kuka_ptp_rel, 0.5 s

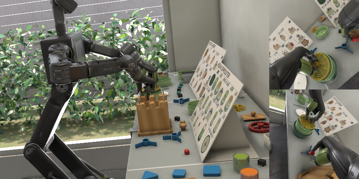R joints 73 76 -79 108 99 -52 -24, 449 -301 105, 0 1 -100, 64 77 0, 6, tips 16 32 124, 16 61 125, 6 46 63, -11 43 55, -22 42 51. L joints 67 -2 -71 92 31 -97 68, 471 -125 120, -1 0 -100, -98 18 1, 10, tips 14 -32 124, 24 -58 126, 6 -57 125, -10 -43 56, -22 -42 51. Torso joints 448. Base. Camera 542 -1903 583, -8 96 -26, 99 5 -13

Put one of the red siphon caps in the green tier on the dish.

R: PTP_REL {A1 0.05, A2 0.02, A3 0.03, A4 0.00, A5 0.05, A6 -0.07, A7 -0.01}
R: GRIP(0.0)
L: PTP_REL {A1 0.46, A2 0.91, A3 -4.97, A4 -1.20, A5 0.83, A6 4.27, A7 3.25}
L: GRIP(0.0)
L: SET_thumb({thumb_x 1.4, thumb_y -2.5, thumb_z -1.0})
L: SET_index({index_x -0.5, index_y 1.9, index_z -0.6})
L: SET_middle({middle_x -0.8, middle_y 1.5, middle_z -0.7})
